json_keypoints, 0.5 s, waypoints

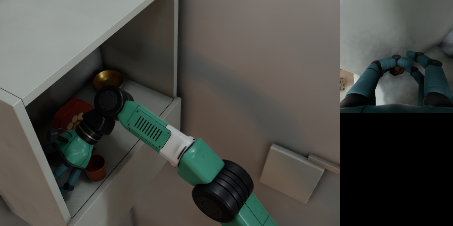R 426 559 1486, -32 77 -55, 92 39 0, 0, tips 18 21 111, 18 29 147, -18 24 147, -18 -24 147. Camera -80 379 2221, 66 -16 -74, -23 -97 0
{"arm": {"points": [465.0, 466.9, 1551.3, 417.0, 555.6, 1485.6, 435.4, 563.4, 1485.6], "thumb": [18.4, 21.0, 110.7], "index": [18.4, 29.4, 146.6], "middle": [-18.4, 24.3, 147.5], "ring": [-18.4, -24.2, 147.4]}}

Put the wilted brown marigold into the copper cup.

{"arm": {"points": [456.3, 460.9, 1573.8, 412.3, 545.4, 1500.1, 430.9, 552.7, 1500.1], "thumb": [18.4, 21.0, 109.8], "index": [18.4, 29.7, 146.6], "middle": [-18.4, 18.8, 146.6], "ring": [-18.4, -18.8, 146.6]}}
